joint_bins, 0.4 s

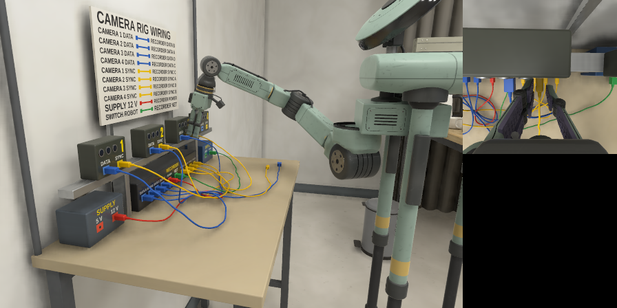R joints 61 109 -68 84 100 -99 28, 783 -142 179, 27 0 -96, 1 -100 0, 22. Torso joints 581. Base. Camera 336 999 381, 25 -94 -23, -97 -26 0

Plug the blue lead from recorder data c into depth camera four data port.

131 133 135 127 132 121 131 47 128 128 128 128
